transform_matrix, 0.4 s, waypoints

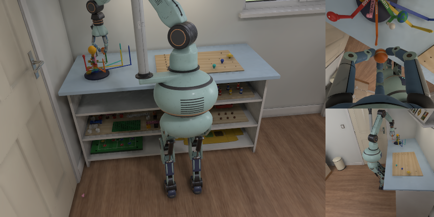R 291 430 995, 0 -1 -100, 3 -100 1, 28, tips 0 -19 146, 20 12 146, -19 11 146. Base. Camera -1275 254 1536, 84 -9 -54, -14 -99 -5
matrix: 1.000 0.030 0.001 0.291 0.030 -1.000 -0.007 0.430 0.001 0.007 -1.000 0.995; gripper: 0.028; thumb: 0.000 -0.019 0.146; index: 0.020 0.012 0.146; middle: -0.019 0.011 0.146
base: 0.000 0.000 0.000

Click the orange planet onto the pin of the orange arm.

matrix: 0.999 0.032 -0.001 0.288 0.032 -0.999 0.000 0.442 -0.001 0.000 -1.000 0.998; gripper: 0.013; thumb: 0.000 0.000 0.136; index: -0.006 -0.002 0.130; middle: 0.007 -0.002 0.130
